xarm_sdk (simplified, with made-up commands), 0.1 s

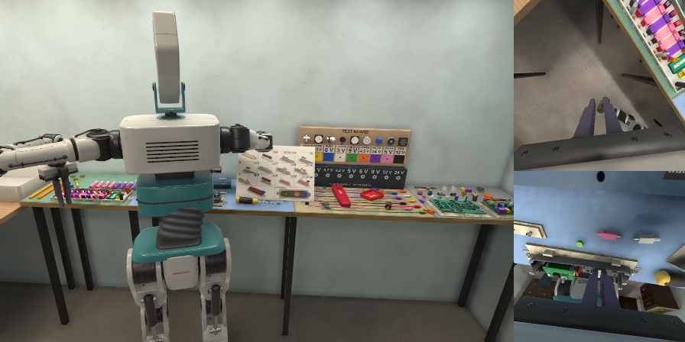R 326 -138 39, -59 16 -79, -26 -97 0, 7. L 229 449 100, 0 0 -100, 71 -71 0, 18. Base. Camera -1123 -14 712, 91 -23 -35, -24 -97 2
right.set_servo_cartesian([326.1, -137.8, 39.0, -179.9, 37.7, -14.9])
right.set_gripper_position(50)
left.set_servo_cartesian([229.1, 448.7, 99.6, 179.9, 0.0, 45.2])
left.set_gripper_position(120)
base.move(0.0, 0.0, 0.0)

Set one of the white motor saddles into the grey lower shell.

right.set_servo_cartesian([325.9, -137.7, 38.8, -179.8, 37.6, -14.9])
right.set_gripper_position(83)
